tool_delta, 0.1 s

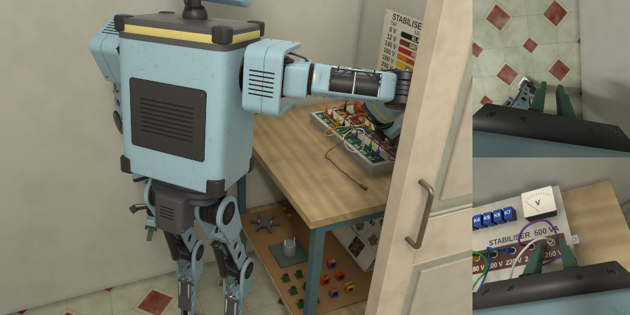R 559 790 1376, 52 83 18, 33 -1 -94, 31. L -373 1208 1391, -26 97 -4, -3 4 100, 20. Base. Camera 1682, -1 52 86, 100 2 0

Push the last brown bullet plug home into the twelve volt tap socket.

R505501469500499499503 L500500500500500500500 B500500500
